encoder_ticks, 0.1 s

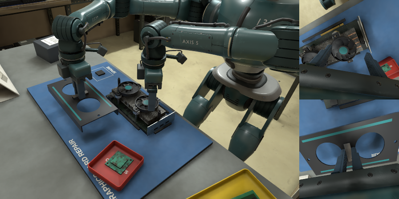R joints 95 36 -92 67 -86 92 -145, 580 -257 105, 0 0 -100, 7 100 0, 13. L joints 107 -3 -103 79 109 -80 36, 426 -94 105, 0 0 -100, 67 74 0, 84. Torso joints 299. Base. Camera 833 283 544, -57 -53 -63, -71 70 5
3134,2456,998,2808,1068,3098,400,13,3263,2012,873,2945,3293,1139,2458,84,299,0,0,2048

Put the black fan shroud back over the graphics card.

3160,2506,1013,2974,1088,3126,518,0,3278,2108,883,3025,3289,1124,2446,84,299,0,0,2048
